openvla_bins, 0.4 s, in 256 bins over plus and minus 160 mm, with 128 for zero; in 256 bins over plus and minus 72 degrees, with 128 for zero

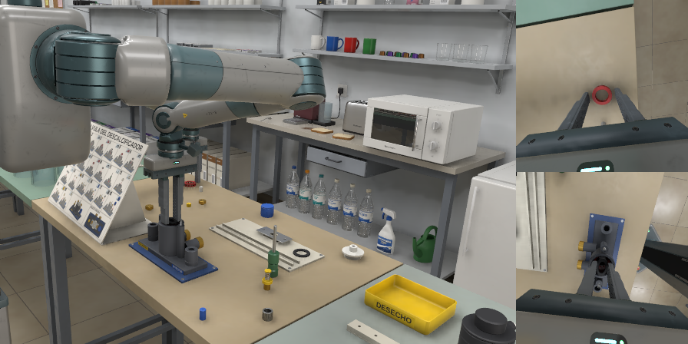R -224 116 1247, -5 96 28, -74 15 -66, 25. L -263 34 1864, -5 96 28, 74 -15 66, 61. Base. Camera 590, 5 -96 -28

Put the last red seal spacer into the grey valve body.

128 128 128 128 128 128 40 128 128 128 128 128 128 77 128 128 128
